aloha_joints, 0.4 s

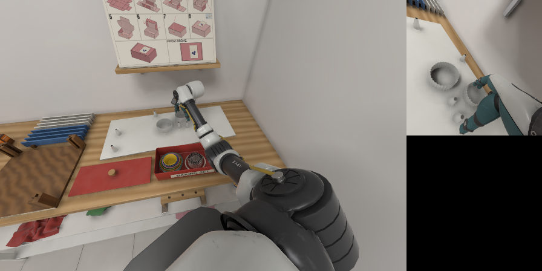R joints 42 18 78 20 -82 -6, 624 -356 91, -1 1 -100, 100 5 -1, 94, tips 15 -8 124, 24 101 126, 6 101 125, -10 40 66, -21 39 60. Torso joints 359. Base. Camera 69 -54 608, 51 -43 -75, -63 -78 2
[0.725, 0.315, 1.355, 0.353, -1.424, -0.105, 0.98, 0.015, -0.008, 0.124, 0.024, 0.101, 0.126, 0.006, 0.101, 0.125, -0.010, 0.040, 0.066, -0.021, 0.039, 0.060, 0.359, 0.000, 0.000, 0.000]

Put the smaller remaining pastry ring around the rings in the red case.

[0.897, 0.227, 0.983, 0.066, -1.220, 0.127, 0.98, 0.015, -0.008, 0.125, 0.024, 0.101, 0.126, 0.006, 0.102, 0.125, -0.010, 0.040, 0.066, -0.021, 0.039, 0.060, 0.359, 0.000, 0.000, 0.000]
